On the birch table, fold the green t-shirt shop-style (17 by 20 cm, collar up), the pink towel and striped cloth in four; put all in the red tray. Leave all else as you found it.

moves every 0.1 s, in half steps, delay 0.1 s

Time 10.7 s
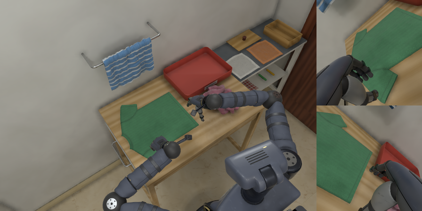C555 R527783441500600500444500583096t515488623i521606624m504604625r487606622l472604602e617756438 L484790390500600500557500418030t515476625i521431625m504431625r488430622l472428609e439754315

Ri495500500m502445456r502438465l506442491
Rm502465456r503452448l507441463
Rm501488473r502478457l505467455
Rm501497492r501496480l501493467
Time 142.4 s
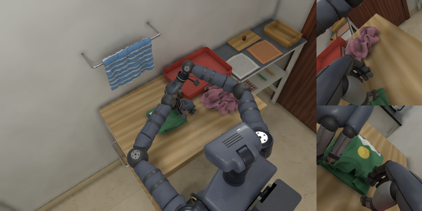C555 R499802478500600500417500444029t515525624i521569625m504569625r487570622l473572610e587765461 L516795444502600501417502444029t515475624i521431625m504431625r487430621l472428609e456754362

R501482502500502500500 L484464473503492495500
R499480502 L480468472503492495500
R500478500500502500500 L477470469503490495500t500501500
R500478500 L474472466503488495500
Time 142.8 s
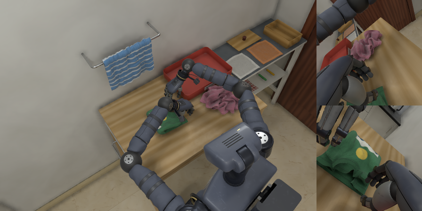C555 R500798478500600500417500445029t515525624i521569625m504569625r487570622l473572610e587764461 L513788438505600504421507440029t515475624i521431625m504431625r487430621l472428609e449752355

R500476500500502500500 L469470461505488495500i500499500m500499500r500499500l500499500e460484448
R499472502500504500500 L464470457505488495500t500501500e459480442
R500470500500504500500t500499500i500501500m500501500l500501500 L460470454505486495500t500502500i500498500m500499500r500498500l500498500e460484438
R498470499500504500500 L459470450505484495500m500499500r500499500
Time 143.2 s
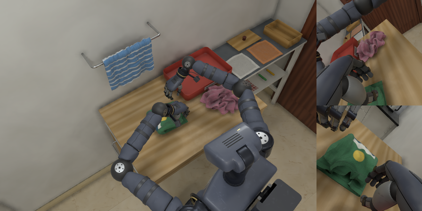C555 R500792478500600500415500447029t515525624i521569625m504569625r487570622l473572610e587762461 L505781429509599509428513432031t515476624i521430625m504430625r487429621l472427609e440749344

R496470501500504500500t500498500i500502500m500502500r500502500l500502500 L456470447505484495500t500502500i500498500m500498500r500498500l500498500
R494470500501506498500 L452474446505484495500
R490470499501508498500t500497500i500503500m500503500r500503500l500503500 L450476446503484495500t500502500i500498500m500498500r500498500l500498500
R490468499500508500500 L448478445503482495500
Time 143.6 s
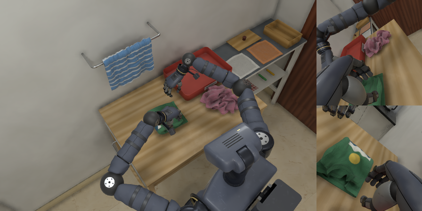C555 R498787478500600500413500450033t514523624i521571625m504571625r487572622l473573610e585759461 L496776420511598514436518425035t515478624i521428625m504428625r487427621l472426609e433748328

R489470501500508500500t501496500i499503500m500504500r500503500l500503500 L448482445503482495500t500503500i500498500m500498500r500498500l500497500e477496415
R489470501500508500500 L450484446503484497500m500498500
R488472499500508500500t500496500i500503500m500504500r500504500l500504500 L450486446503484497500t501503500i500497500m500497500r500497500l500498500
R488474499500510500500m500502500 L449490449502486499500r500498500
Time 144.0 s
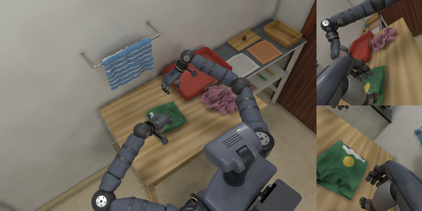C555 R496780479500600500410500455040t515519624i521574625m504575625r487575622l472577610e583756461 L485772408512598519447522418040t514481624i521426625m504426625r487425621l472423609e428748310

R488476499500510500500t500496500i500504500m500503500r500504500l500504500 L452492454502486499500t500502500i500498500m500498500r500498500l501498500
R488476499500508500500 L455494457502486499500
R490480499500506500500t500497500i500503500m500503500r500503500l500503500 L459494460501488498500t500502500i500498500m500498500r500498500l500498500
R490482499502506501500 L462496463501490498500e504498445
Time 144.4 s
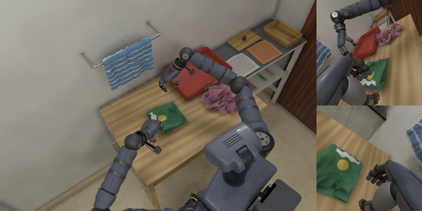C555 R493775478500600499408500461048t515516624i521578625m504578625r487579622l472581610e581754460 L475770399511597522456525414044t515483624i521424625m504423625r487423621l473421609e428750296

R490484499502506501500t500497500i500503500m500503500r500503500l500502500 L465498466501490498500t500502500m500498500r500498500l500498500e505502450
R492484500500506500500 L469498469501490498500e506502454
R492486500500506500500t500497500i500503500m500502500r501502500l500502500 L470500473500492500500t500502501i500498501m500499500r500498500l500498500
R492486498500506500500 L471500476500492500500
